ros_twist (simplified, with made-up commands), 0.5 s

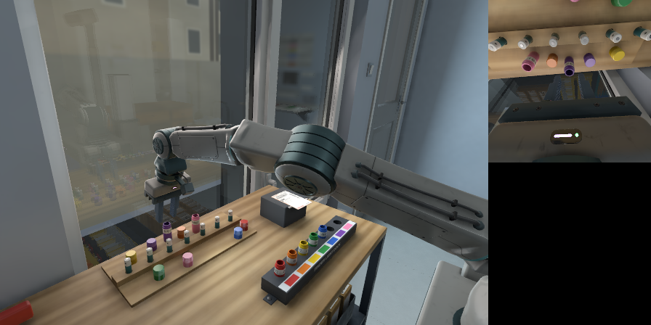R 256 -721 95, 0 -24 -97, 100 0 0, 34. Base. Camera 610 -119 485, -70 -63 -33, -67 74 2

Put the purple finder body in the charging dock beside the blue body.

twist: {linear: {x: 0.001, y: 0.000, z: -0.013}, angular: {x: 0.00, y: 0.00, z: 0.00}}
gripper: {position: 0.034}
cmd_vel: {linear: {x: 0.000, y: 0.000}, angular: {z: 0.000}}
